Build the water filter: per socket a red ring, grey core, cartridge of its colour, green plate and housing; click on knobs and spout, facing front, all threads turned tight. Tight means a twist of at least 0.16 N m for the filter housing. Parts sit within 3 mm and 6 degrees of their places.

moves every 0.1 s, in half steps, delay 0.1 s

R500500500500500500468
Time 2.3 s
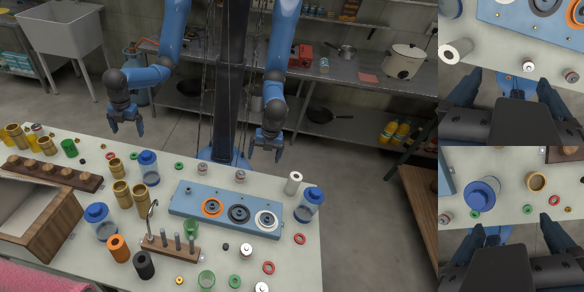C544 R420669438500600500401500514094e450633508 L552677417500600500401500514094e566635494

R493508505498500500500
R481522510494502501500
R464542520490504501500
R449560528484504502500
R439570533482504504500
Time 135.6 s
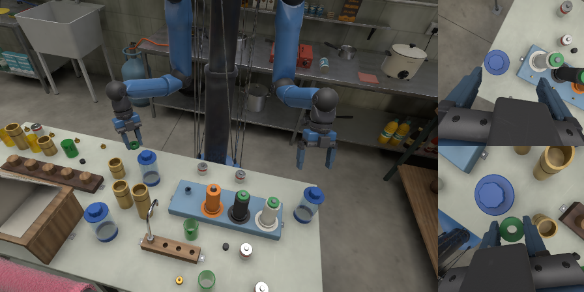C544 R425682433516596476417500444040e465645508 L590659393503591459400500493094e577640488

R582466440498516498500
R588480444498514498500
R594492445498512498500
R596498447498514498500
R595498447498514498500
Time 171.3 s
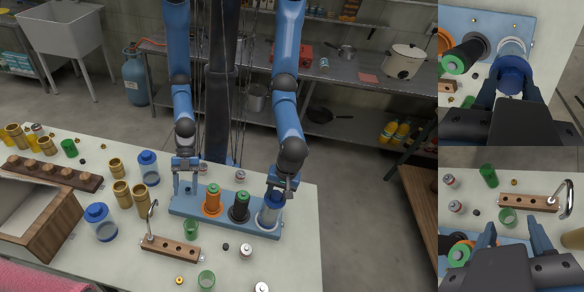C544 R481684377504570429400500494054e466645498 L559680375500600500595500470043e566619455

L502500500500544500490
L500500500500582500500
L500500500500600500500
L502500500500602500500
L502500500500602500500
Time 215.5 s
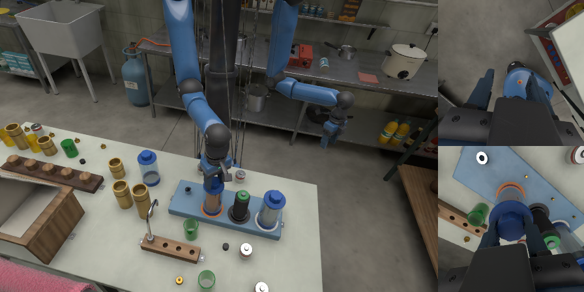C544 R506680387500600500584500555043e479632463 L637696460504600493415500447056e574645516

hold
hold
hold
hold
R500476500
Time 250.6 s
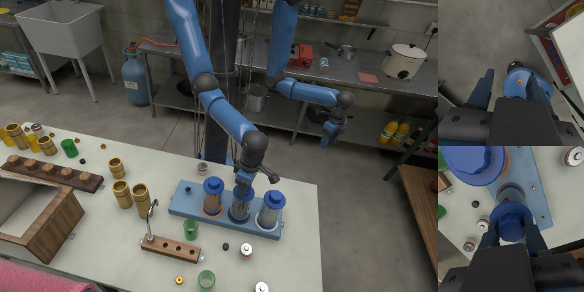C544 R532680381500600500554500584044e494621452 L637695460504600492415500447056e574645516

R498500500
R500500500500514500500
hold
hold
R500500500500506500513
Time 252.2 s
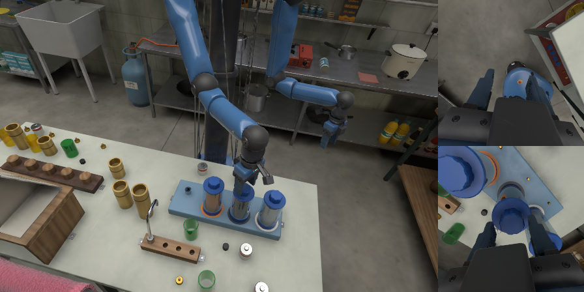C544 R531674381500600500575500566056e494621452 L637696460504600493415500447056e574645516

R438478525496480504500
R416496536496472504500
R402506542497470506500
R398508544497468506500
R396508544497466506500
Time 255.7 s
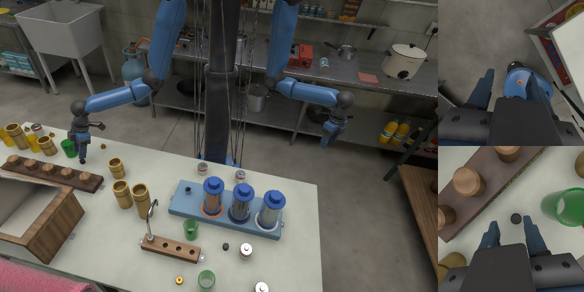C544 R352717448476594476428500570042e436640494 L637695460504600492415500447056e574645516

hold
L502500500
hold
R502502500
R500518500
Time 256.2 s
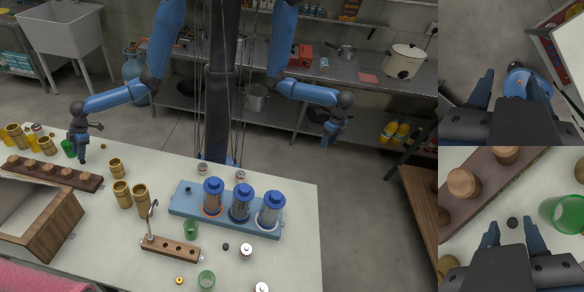C544 R351717448476594475428500569042e435639494 L637695460504600492415500447056e574645516

R500532500
R500538498
R500538498
R500532500
R502522502
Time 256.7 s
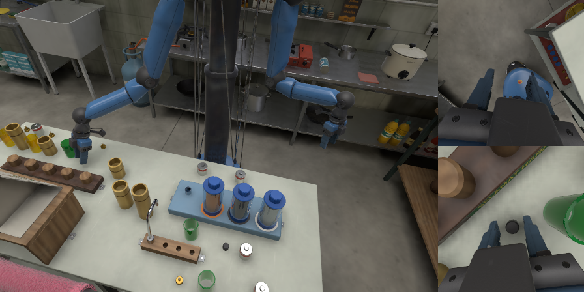C544 R351727448476594475428500569042e431638492 L637695460504600493415500447056e574645516

R500510502
hold
R500500500
hold
R500500500500500500460
R500500500500500500460
R500500500500500500460
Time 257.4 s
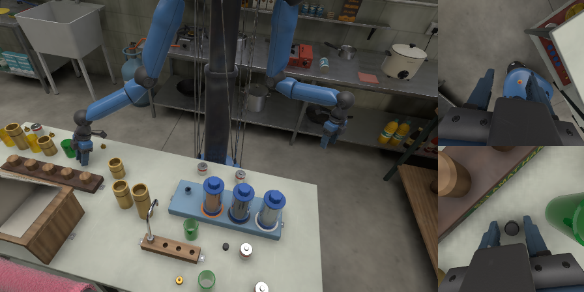C544 R351728448476594475428500569042e431637492 L637695460504600492415500447056e574645516

R500498500500500500460
hold
hold
hold
hold
R502480500
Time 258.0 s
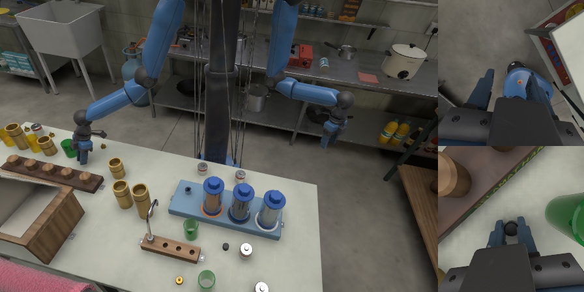C544 R351728448476594475428500569023e431637492 L637695460504600492415500447056e574645516

R509458495
R534444482500498500500
R559440469
R574440461500498500500
R582444456
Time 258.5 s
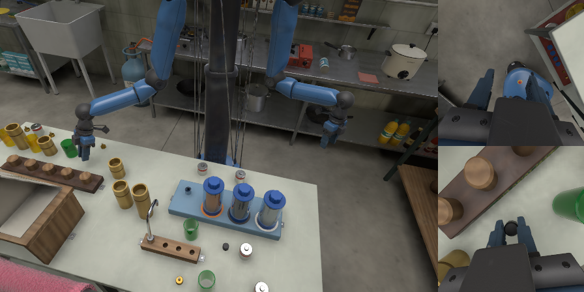C544 R360715444476594475427500569023e441641494 L637695460505600493415500447056e574645516

R587448456498498500500
R592454457
R596464461500496498500
R600472462500494498500
R605480468500490500500
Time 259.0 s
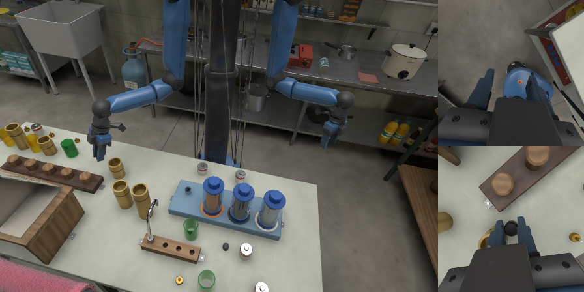C544 R385703433476594474426500567023e457645500 L637695460505600493415500447056e574645516

R609490471500488500500
R610500475500488498500
R610506477500490498500
R608508479500490500500
R608510479500488500500
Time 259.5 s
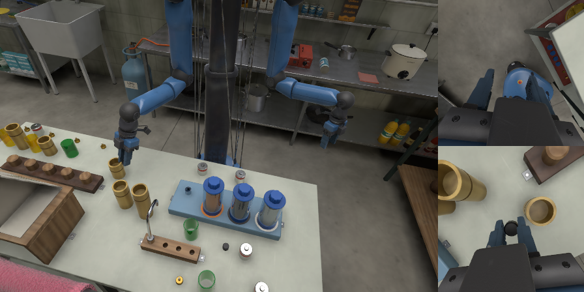C544 R417702425479594473419499559023e467645512 L637695460504600493415500447056e574645516

R610510479500488498500
R611510481500488498500
R610508479500488498500
R610508479500490498500
R611510481500490498500
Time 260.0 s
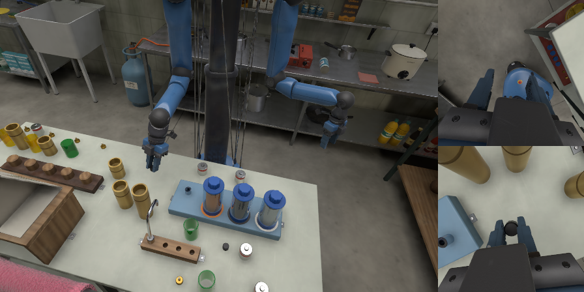C544 R447704420482594471414499550023e465644517 L637695460504600493415500447056e574645516

R611510481500488498500
R610510479502488498500
R610510477502488498500
R610508475500488498500
R612508473500488498500
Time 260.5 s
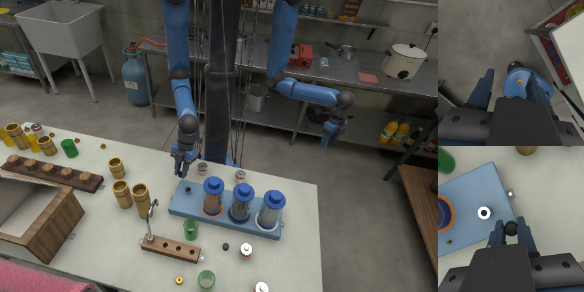C544 R474706416485594470409499542023e463645512 L637695460505600493415500447056e574645516

R611508471500486498500
R609506471500484498500
R609506469500482498500
R609506467500480498500
R609504465500482498500
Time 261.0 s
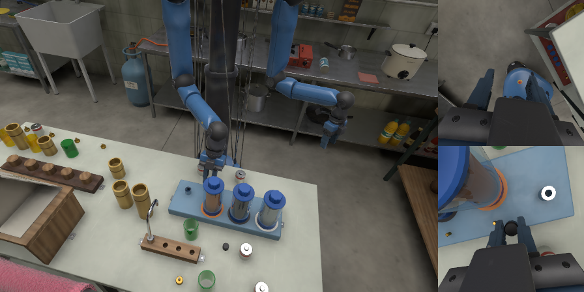C544 R504708408490594467404499529023e469645498 L637695460505600493415500447056e574645516

R607504466500482500500
R605504468500482500500
R595504471500484498500
R574502477500488498500
R551500486500492498500
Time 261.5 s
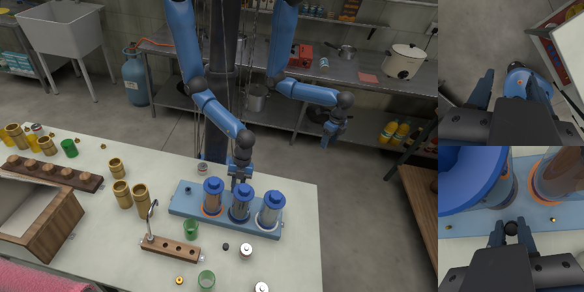C544 R533710399495594466401499512023e486638480 L637696460504600493415500447056e574645516

R525498493
hold
hold
hold
hold
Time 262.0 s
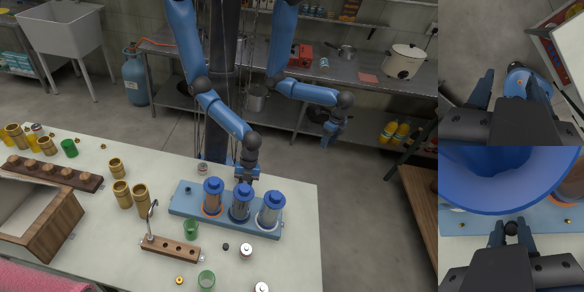C544 R536710398497594466401500511023e488637478 L637695460504600492415500447056e574645516

R500516500
R500530502498498500500
R500528502
R500520500500500500500
R500516500
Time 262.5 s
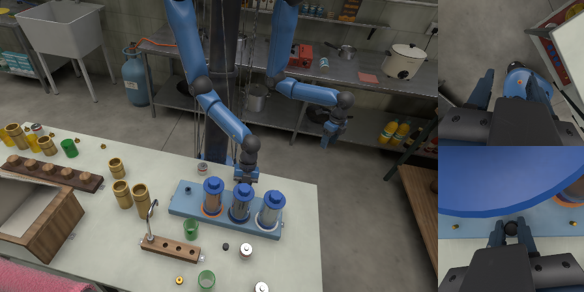C544 R536715398496594465401500510023e489637477 L637695460504600492415500447056e574645516

R500514500
R500510500
hold
hold
hold
R500508502
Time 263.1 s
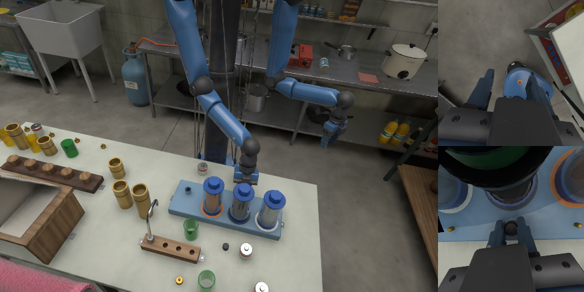C544 R536718398496594465401500510023e490636476 L637695460504600493415500447056e574645516

R500518502
R498524502
R498532502
hold
R498532502
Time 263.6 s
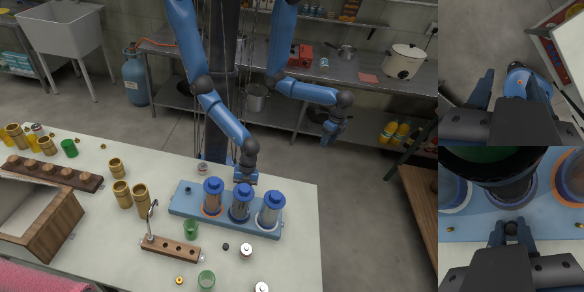C544 R536718398496593464401500511023e490635476 L637695461505600492415500447056e574645516

hold
hold
R498520502
R498512502
R498504502
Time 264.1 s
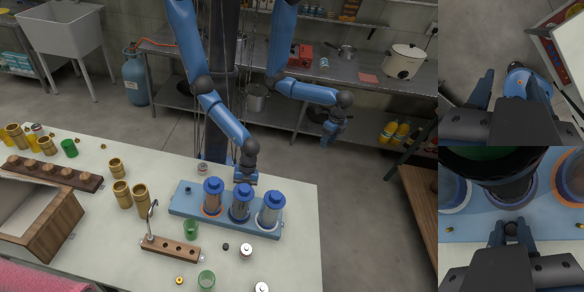C544 R536719398496593464401500511023e490636476 L637695461505600492415500447056e574645516

R500498502
R500496502
hold
hold
R500496500500500500513
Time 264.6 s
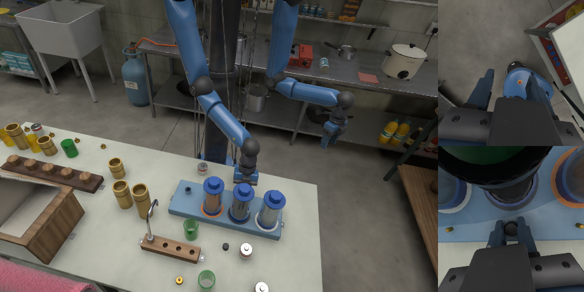C544 R536719398497594465401500510023e490636476 L637695460504600493415500447056e574645516

hold
hold
hold
hold
hold
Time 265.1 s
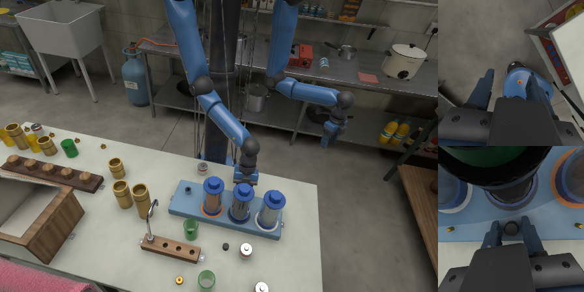C544 R536718398497594465401500510036e490636476 L637695460504600492415500447056e574645516

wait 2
R498478502
R494458505
R479456510500492500500
R458464519500482500500
R431474530500472500500
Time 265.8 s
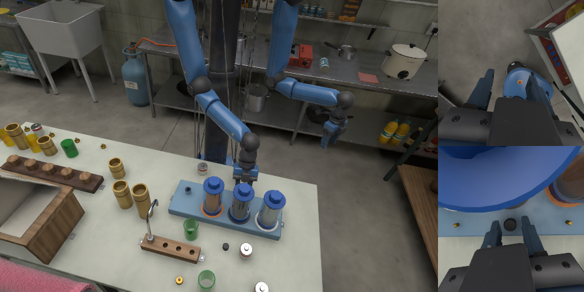C544 R534711399497594465400500508036e486638480 L637696460504600493415500447056e574645516

R414482538502466500500
R408486543502466502500
R416486540500468502500
R433490532500474500500
R456494519500482500500
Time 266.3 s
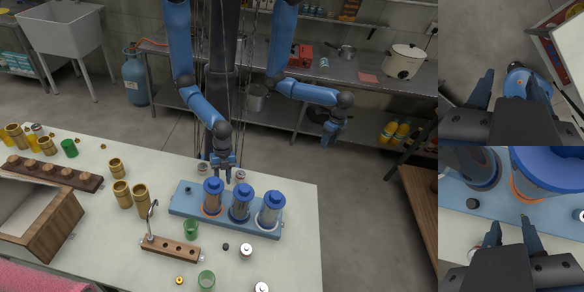C544 R511705410508594467403500476036e467645501 L637695460504600492415500447056e574645516

R479496508500490502500
hold
hold
R500502500
B500500501
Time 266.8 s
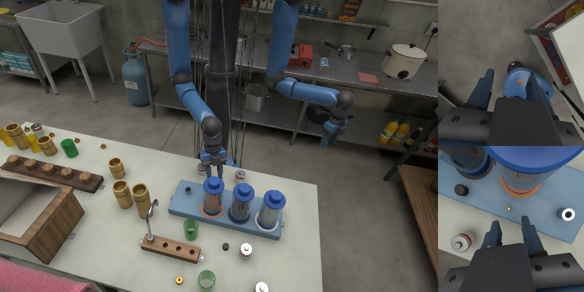C544 R507705412510594468405500470036e466645503 L637695460504600493415500447056e574645516

B501502509
B503506525
B505510542
B507512555
B508514563
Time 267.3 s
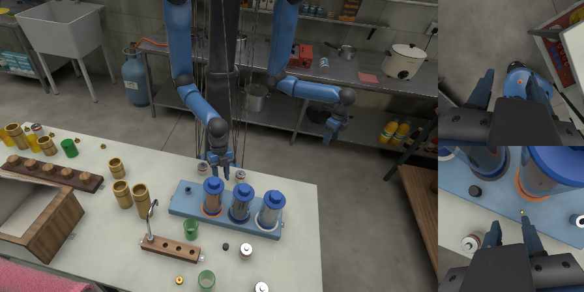C544 R517705411513594468407500464036e471645498 L644695468505600493419500441056e578645519

B508515565
B507514562
B506512554
B504509541
B502505524
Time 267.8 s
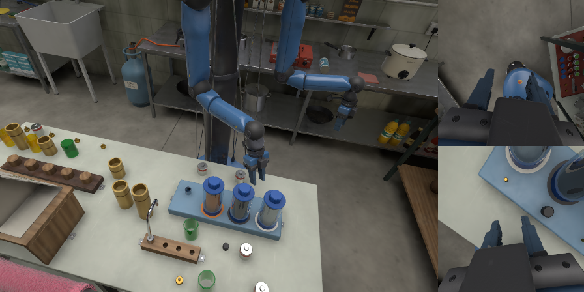C544 R555705412519594472418499443036e488645486 L664696497506600494435500424056e587645531

B501502511
R496500498500500498500 B503502513
B506504528
B509508546
B511510558
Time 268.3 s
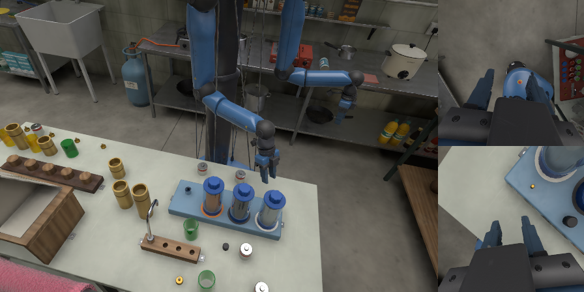C544 R566705414522594473423500436036e494645483 L668695508507600495441500419056e589645536

B512512564
B512512565
B511511560
B509508551
B507506537
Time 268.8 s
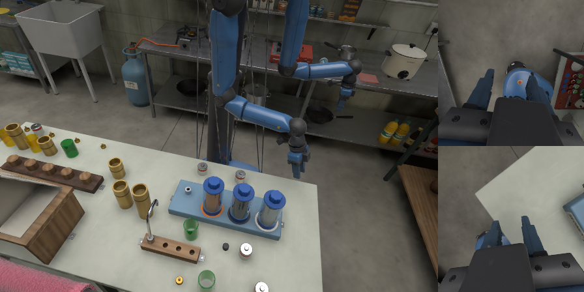C544 R601705423527594479440500420036e514645474 L679696539508600496462500408056e595645547

B504503520
hold
hold
R498498500
hold
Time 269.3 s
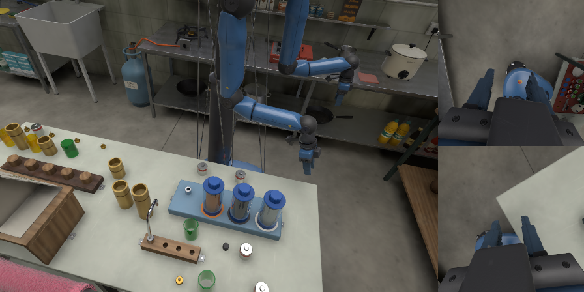C544 R610705428529594481445500416036e521645472 L680696548508600497468500405056e595645551

hold
hold
hold
hold
hold
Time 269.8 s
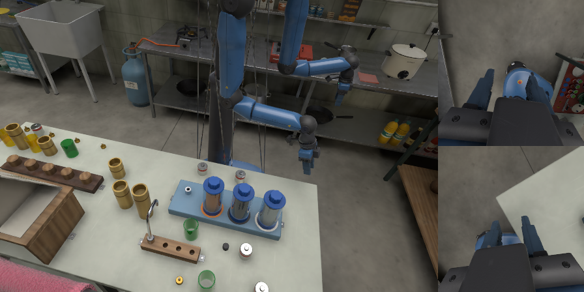C544 R610705428529594481445500416036e520645472 L680696548508600497468500405056e595645551

R488488487500500500506
R476476471
R464462454
R455452441500498502500
R450446433
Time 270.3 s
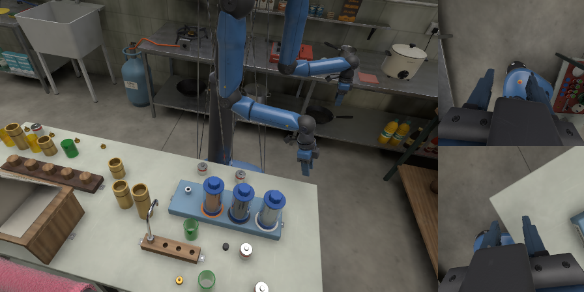C544 R604699420529594482446500416042e519645472 L680695548508600497468500405056e595645551

R448444430502500502500
R448442430
R448442430500498502500
R446444430
R445446428500500502500
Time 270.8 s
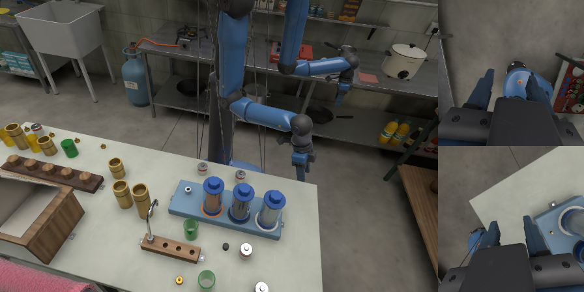C544 R591685403528594483447501415042e521645470 L680695548508600497468500405056e595645551

R443452428500500502500
R441458426500498502500
R437468425502498504500
R433476425
R431484423502500502500
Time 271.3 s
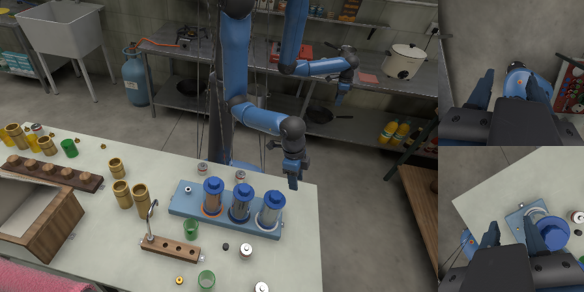C544 R576672383527595485448501414042e525644459 L680695548508600497468500405056e595645551

R429492426504500504500
R427502426504498504500
R425512430504498504500
R424526436
R425540444502500502500
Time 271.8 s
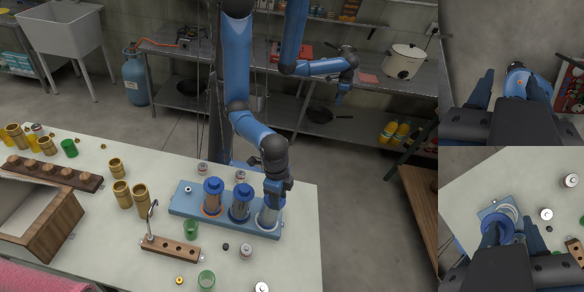C544 R554672361525596489449504414042e523639441 L680695548508600497468500405056e595645551

R426556456502498502500
R432568470498498502500
R440578483496498502500
R445586492496498502500
R447590498
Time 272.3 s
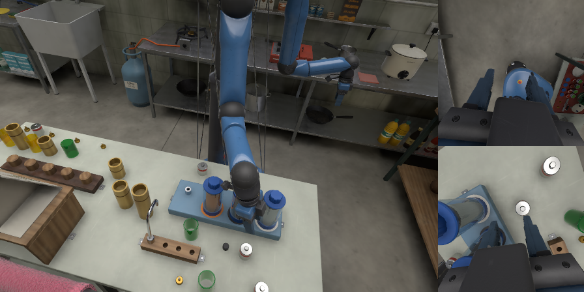C544 R537688352524596490451504413042e519637437 L680695548508600497468500405056e595645551

R450590500496500502500
R452588500496500502500
R456580501496498502500
R466562500
R476540501
